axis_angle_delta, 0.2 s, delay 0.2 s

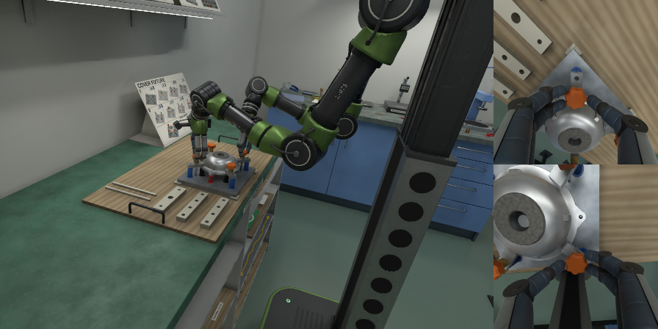R 442 -72 113, 1 -1 -100, 1 -100 1, 28, tips 0 -24 144, 12 22 146, -12 21 146. L 571 57 113, -2 0 -100, 66 -75 -1, 29, tips 0 25 144, 12 -22 147, -12 -21 146. Base. Camera 141 983 560, 23 -88 -41, -94 -31 12

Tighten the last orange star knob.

right position: 0.1 0.1 0.0; rotation: 0.37 0.65 0.66 0.9; gripper: 0.9; thumb: 0.0 2.2 -0.8; index: 0.0 -1.8 -0.6; middle: 0.0 -1.8 -0.6
left position: 0.1 -0.1 0.0; rotation: -0.03 -0.97 0.25 0.9; gripper: 0.9; thumb: 0.0 -2.1 -0.8; index: 0.0 1.9 -0.6; middle: 0.0 1.7 -0.6
base: 0.0 0.0 0.0
